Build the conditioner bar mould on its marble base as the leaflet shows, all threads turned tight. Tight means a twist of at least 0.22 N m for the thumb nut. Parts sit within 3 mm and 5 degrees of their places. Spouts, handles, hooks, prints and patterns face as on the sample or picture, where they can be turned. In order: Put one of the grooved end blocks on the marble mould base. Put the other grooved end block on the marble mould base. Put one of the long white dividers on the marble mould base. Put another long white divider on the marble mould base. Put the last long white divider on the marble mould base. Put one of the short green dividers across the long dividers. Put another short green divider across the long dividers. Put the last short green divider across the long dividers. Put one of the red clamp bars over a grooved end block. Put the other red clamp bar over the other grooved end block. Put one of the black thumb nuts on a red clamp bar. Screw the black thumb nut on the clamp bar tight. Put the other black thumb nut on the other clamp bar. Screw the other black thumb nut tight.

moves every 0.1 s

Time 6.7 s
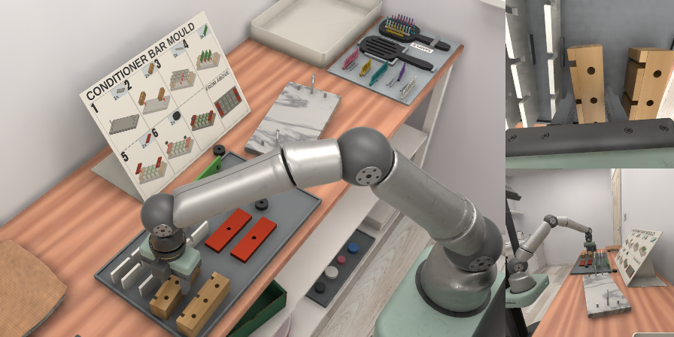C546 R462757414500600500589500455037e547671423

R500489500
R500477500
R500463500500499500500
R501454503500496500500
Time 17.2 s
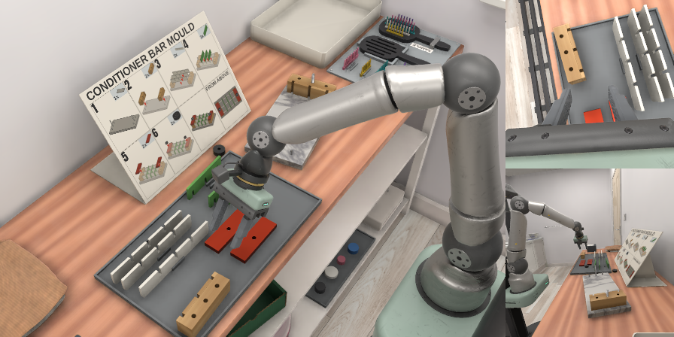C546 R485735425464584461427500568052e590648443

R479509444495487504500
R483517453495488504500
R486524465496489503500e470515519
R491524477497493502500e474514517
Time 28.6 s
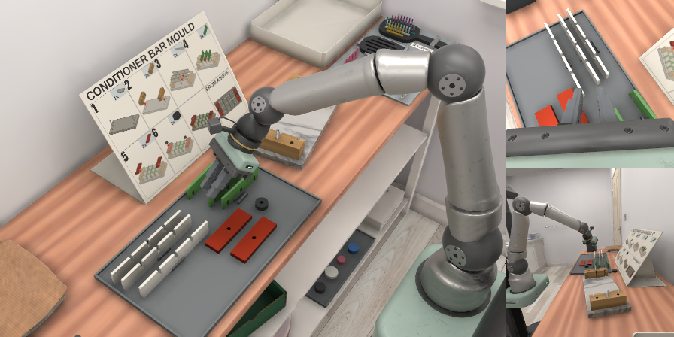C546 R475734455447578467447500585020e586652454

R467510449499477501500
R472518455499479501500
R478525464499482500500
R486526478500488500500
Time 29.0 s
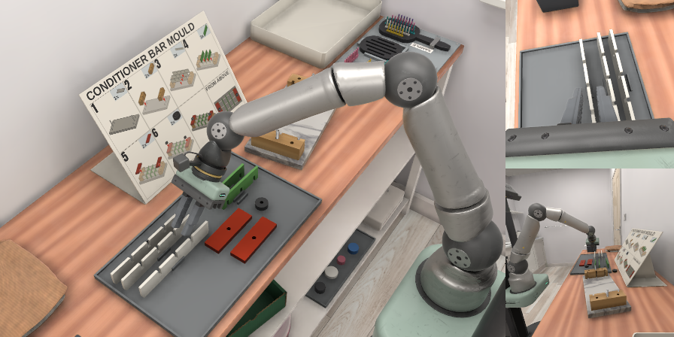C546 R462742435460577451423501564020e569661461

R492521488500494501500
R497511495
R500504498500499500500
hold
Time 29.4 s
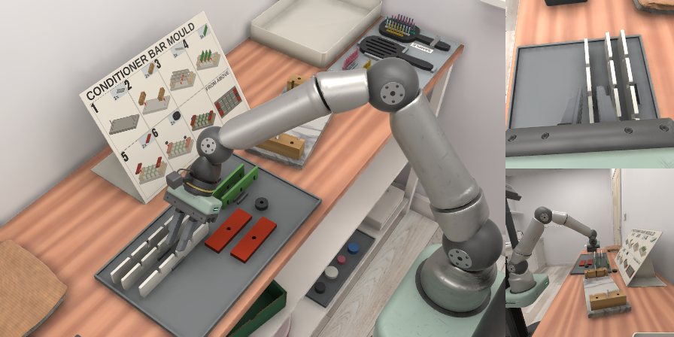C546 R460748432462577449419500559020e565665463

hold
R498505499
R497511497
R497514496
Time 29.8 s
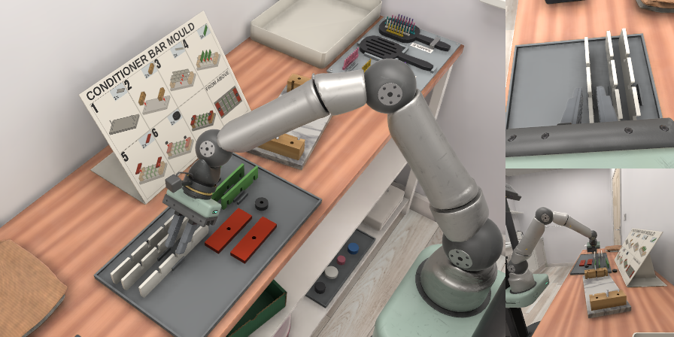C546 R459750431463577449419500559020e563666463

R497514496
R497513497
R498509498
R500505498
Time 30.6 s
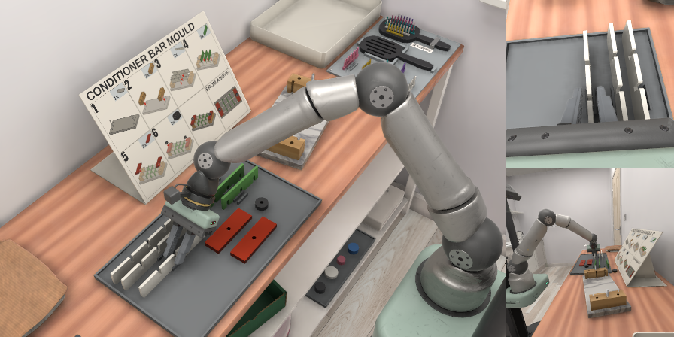C546 R458756429462577449419500559008e561668464

R500500500
hold
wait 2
R500489500
R500477500
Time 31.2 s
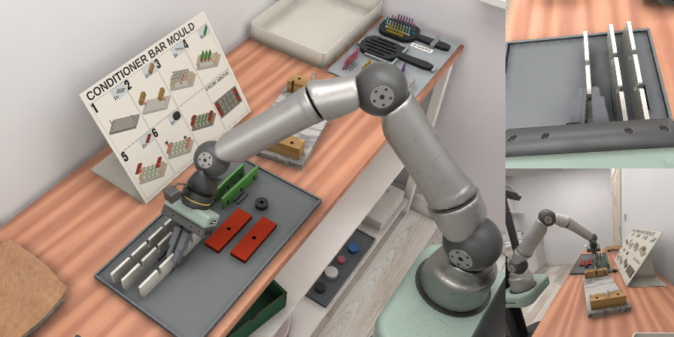C546 R459755429463577449419500559005e561668464

R500466500500502500500
R499459502500506500500
R502457509500515500500
R505461517500523500500
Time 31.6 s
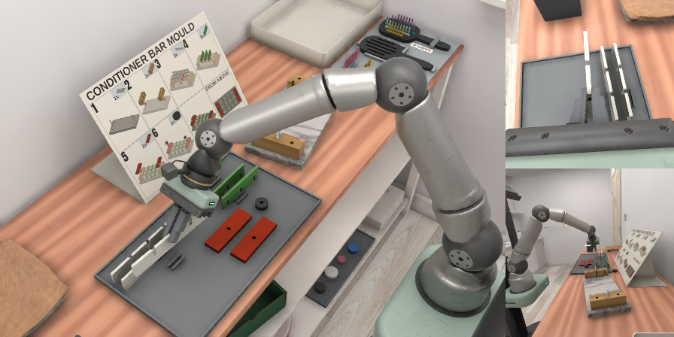C546 R459737431457577453427500568005e569660458

R510472529500527500500
R514485538500528500500
R517494544500528500500
R518498545500527500500
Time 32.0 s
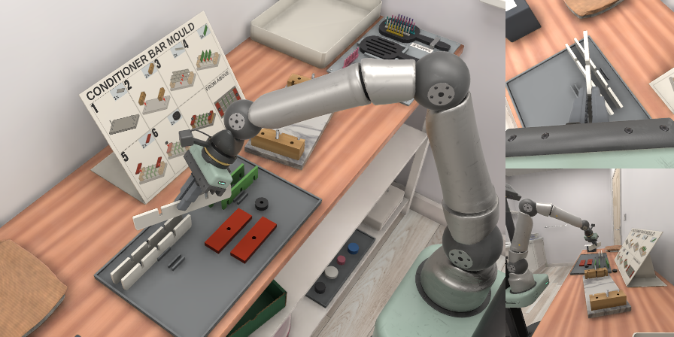C546 R464729447441577475461500592005e582652449

R519500545500527500500
R520501545500528500500
R520500544501528500500
R520500545501528499500
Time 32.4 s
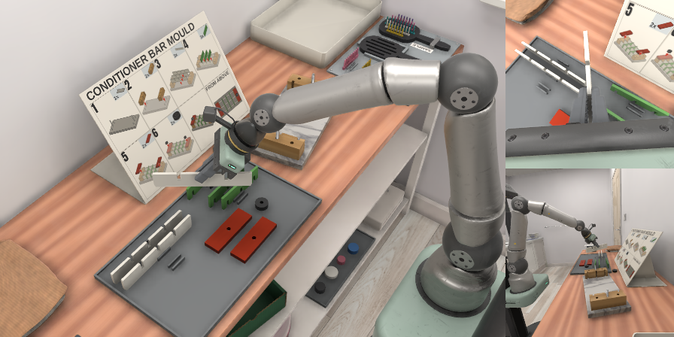C546 R473729467436577502503500600005e590648442

R520500545500528499500
R521500545500528500500
R522500545500528500500
R522500544500528500500
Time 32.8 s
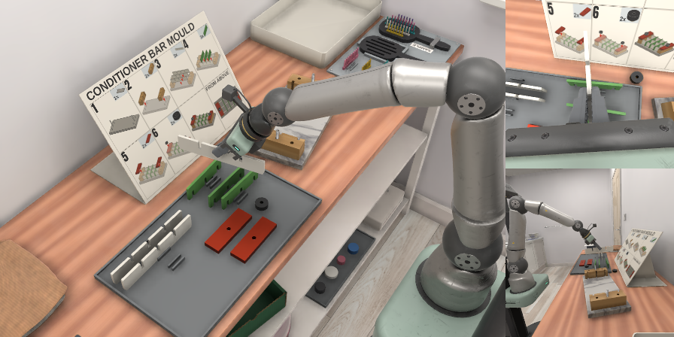C546 R482729487443577528544500590005e592647438

R522501544500528500500
R523500544500528500500
R523500544500528500500
R524500543500528499500
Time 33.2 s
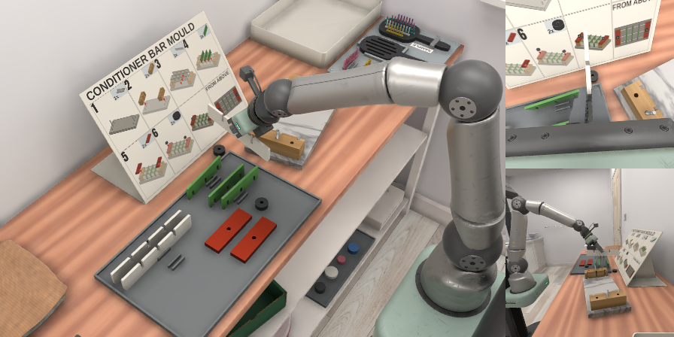C546 R492729506459577549577501564005e589648437

R524500543500529499500
R524500543501529500500
R524500542501528500500
R525500541500528500500
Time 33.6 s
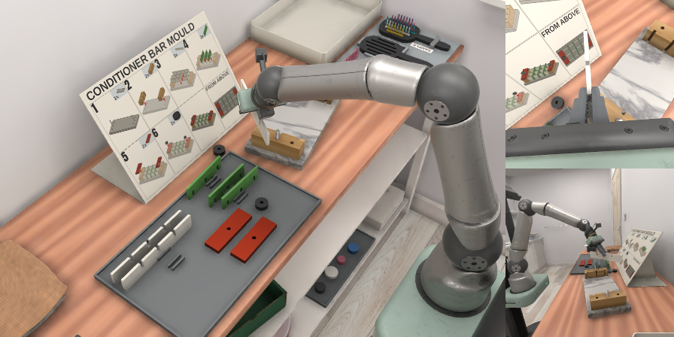C546 R501729523481577561595500531005e580651439

R524500541500528500500
R524501540500527500500
R524502539500527500500
R523505537500526500500
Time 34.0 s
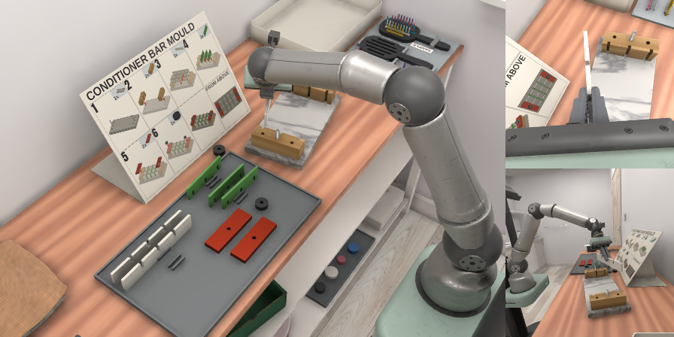C546 R512729541507577563599500488005e569657446

R517515527500522500500
R511522516501517500500
R505523507501509500500
R502519502500503500500
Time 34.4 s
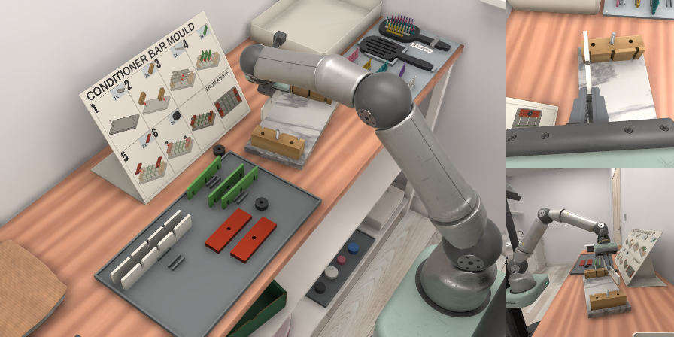C546 R519737552526577558591500458005e559665451

R501511499
hold
hold
hold
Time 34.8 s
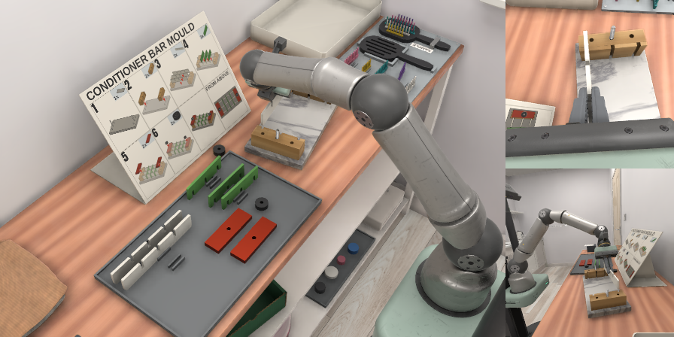C546 R519740551527577558591500458005e558665452

hold
R500501500
R500502500
R500503500500500499500
R500504500
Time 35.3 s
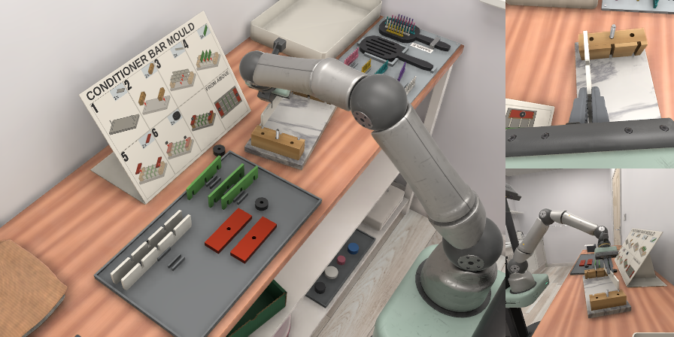C546 R519741551527577558591499458005e558666452

R499505500
R500505500
R500506500
R500506500
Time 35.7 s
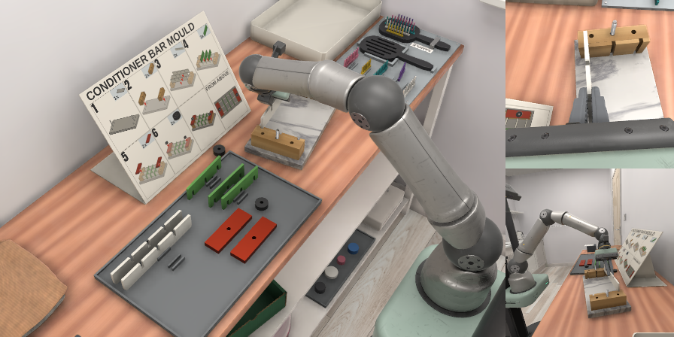C546 R519744552527577558591499458005e557667452

R500506500
R500505500
R500505500
R500505500
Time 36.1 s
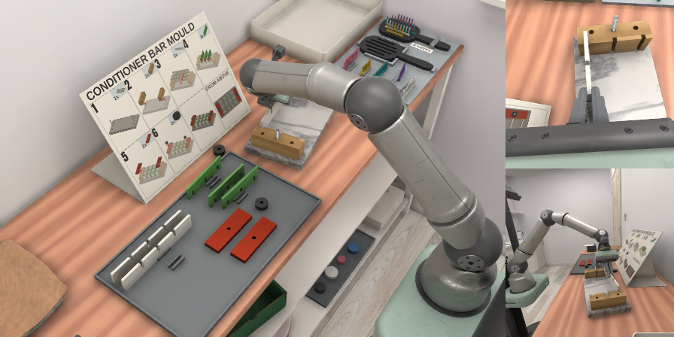C546 R519746552527577558591499458005e556667452

R500505500
R500505500
R500506500
R500506500
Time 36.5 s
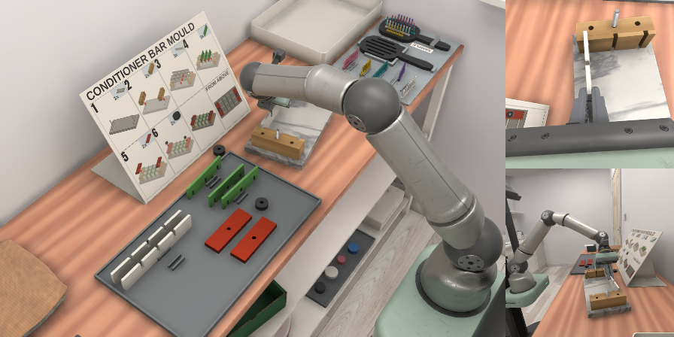C546 R519749552527577558591499458005e555668452

R500505500
R500505500
R500506500
R500506500
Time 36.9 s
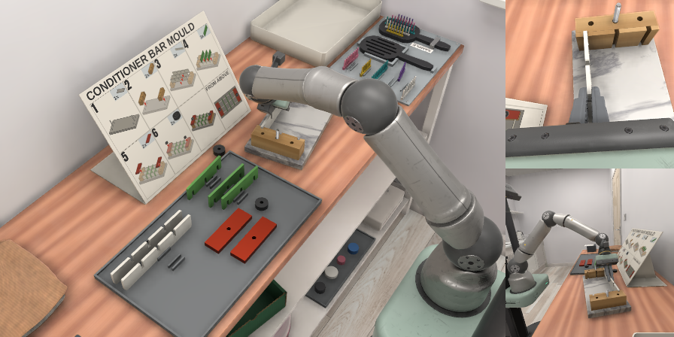C546 R519751552527577558591499458005e554669453

R500504500
hold
hold
R500500500500500500511
hold
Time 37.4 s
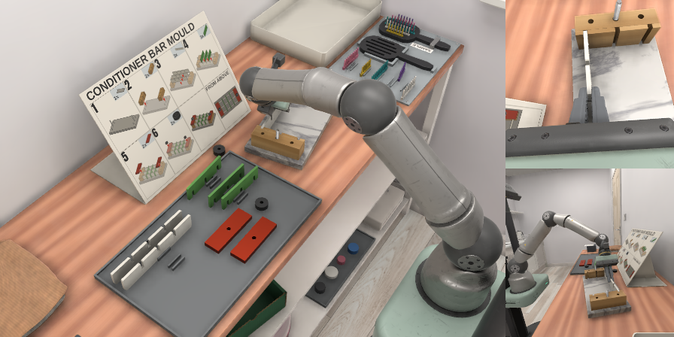C546 R519752552527577558591499458016e554669453

hold
hold
hold
hold
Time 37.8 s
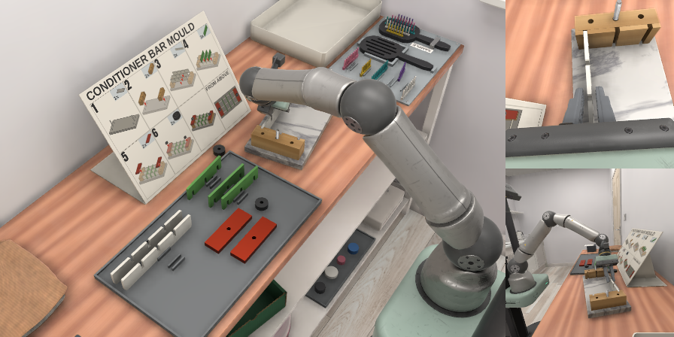C546 R519752552527577558591499458016e554669453

R500488500
R499475499500498500500
R497465497500492500500
R493463494500484500500
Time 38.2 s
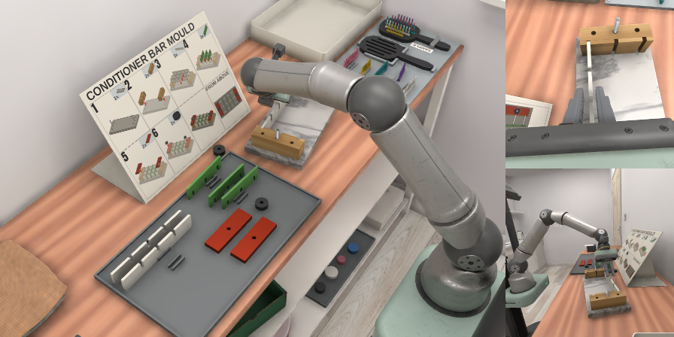C546 R518743551524577559593499463016e558665451

R486469483500478501500
R479479472499474501500
R474489464499472500500
R472497462499472500500
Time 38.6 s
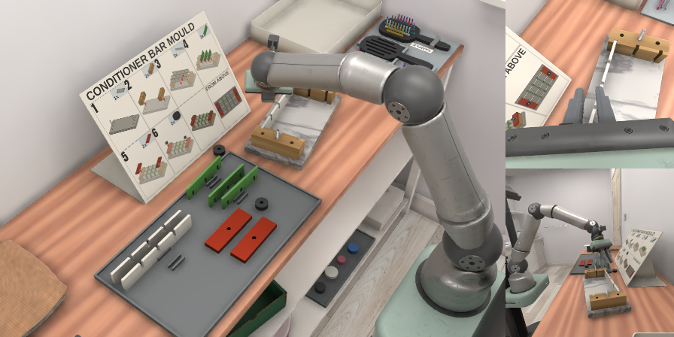C546 R510733540500578563600500500016e571655445

R471501460499472500500
R472501460499472500500
R472501459499472500500
R472501459499473500500
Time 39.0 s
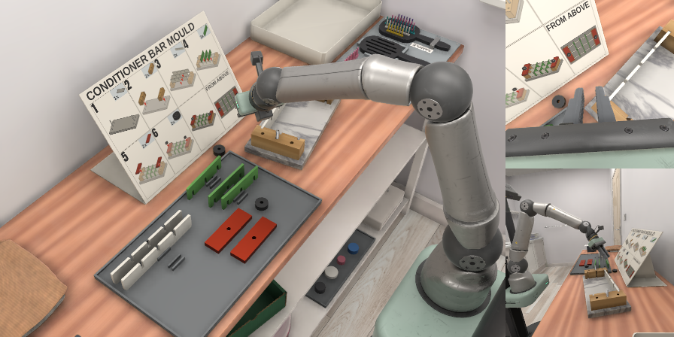C546 R499733524477578558593500538016e581651441

R472501458500473500500
R473501457499472500500
R473501457499472499500
R474501458499472499500
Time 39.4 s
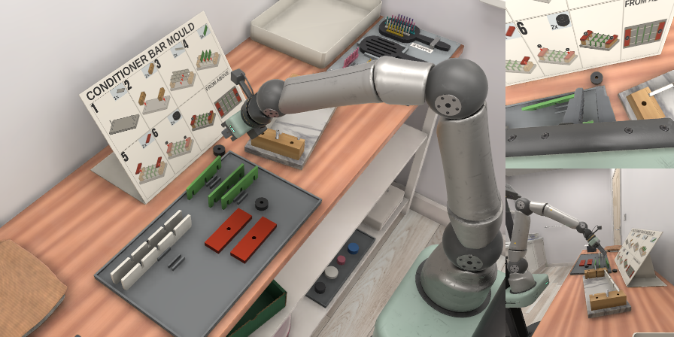C546 R485733503454579540565500576016e585649441

R474501457499472500500
R474500457499472500500
R474501457500472499500
R475501457500471499500
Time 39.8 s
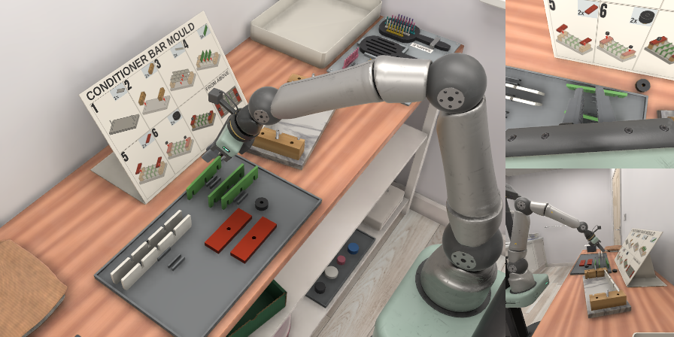C546 R474734484442580517528499596016e586650446

R476501456499471499500
R476501457499472500500
R476501456500472500500
R477501457500472499500
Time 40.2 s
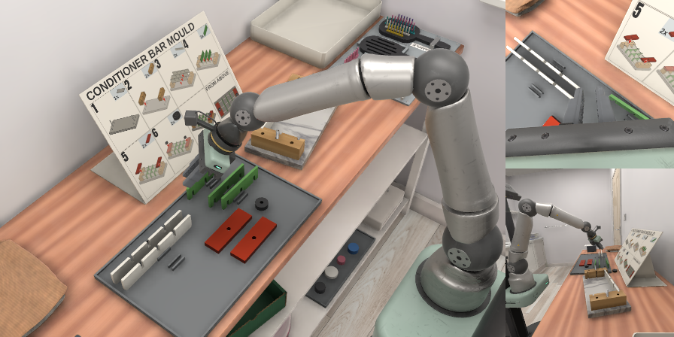C546 R463734464441580491485500599016e581653454

R477501457500472499500
R478503457500472500500
R479508457500472500500
R480513461500472500500
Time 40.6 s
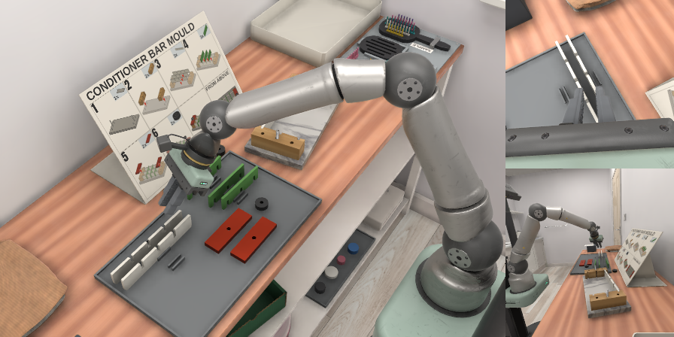C546 R455735447449581470449500586016e569662461

R483519467500474499500
R488523475500478500500
R492523483500485500500
R495519490500492500500
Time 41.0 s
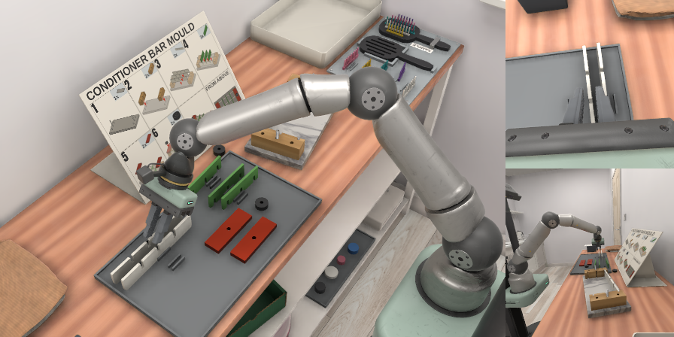C546 R448745433465581454421500561016e556673466

R498510495
hold
R500500501500500500500
hold
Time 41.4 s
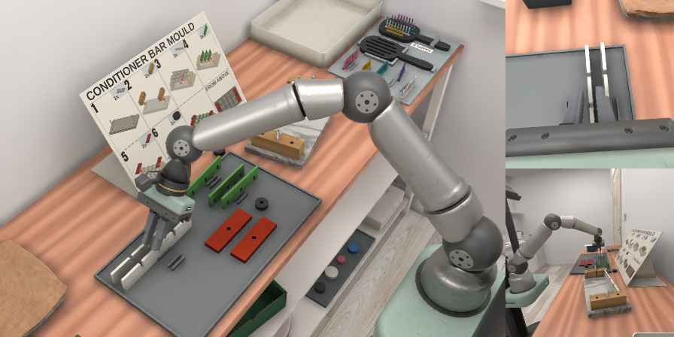C546 R447747432466581453419500559016e554675467

R500501500
R499506498
R498511497
R497514497
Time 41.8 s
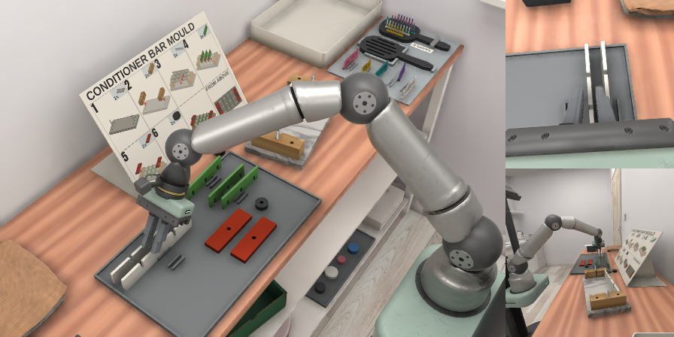C546 R447750431466581453419500559016e553676467

R497514496
R498513496
R499509497
R499505499
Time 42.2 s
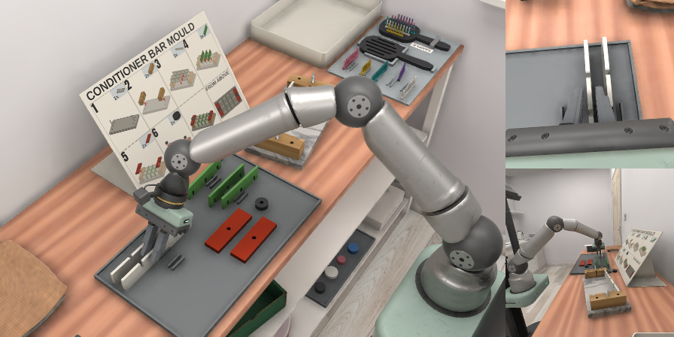C546 R446755430466581453419500559016e551678467

hold
hold
R500499500500500500484
hold
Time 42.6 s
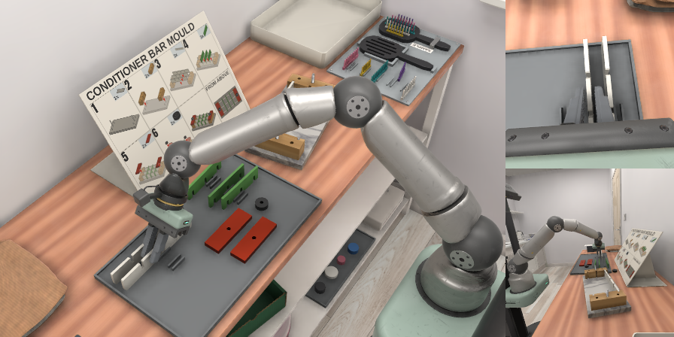C546 R446756430466581453419500559005e551679467

R500500500
hold
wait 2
R500489500
R500477500
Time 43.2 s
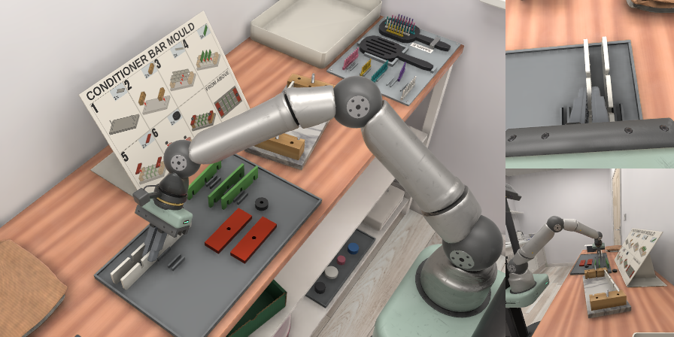C546 R446754430466581453419500559005e551678467

R500465501500502500500
R500457502500506500500
R504455509500515500500
R510460519500523500500
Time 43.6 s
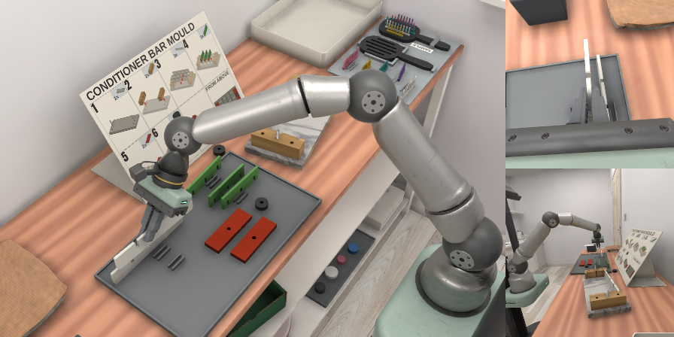C546 R446737432461581457426500568005e558670462

R518473531500527500500
R523487538500528500500
R526496542500528500500
R528499544501527499500
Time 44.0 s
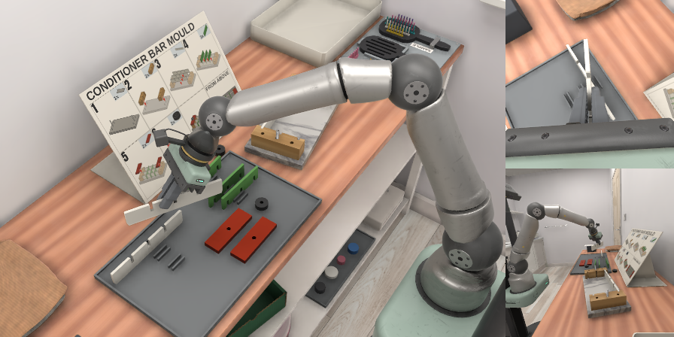C546 R456729447446581477461500592005e574657455

R528500544501527499500
R528500543500528500500
R529500544500528500500
R530500544500527500500
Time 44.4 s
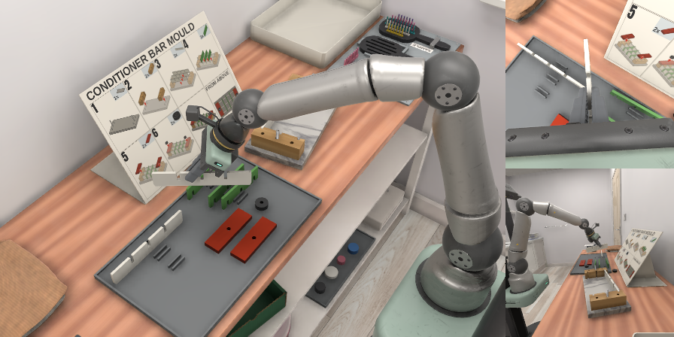C546 R468729467442581501503500600005e585650447

R530500544500528499500
R530500544500528499500
R530500543501528500500
R531500543501528500500
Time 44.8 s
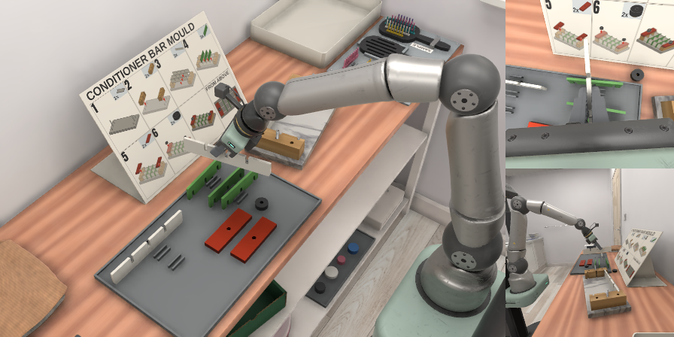C546 R482729487447581525544500590005e591648441

R531500543500528499500
R532501543500528499500
R532500543500528500500
R532500542500528500500
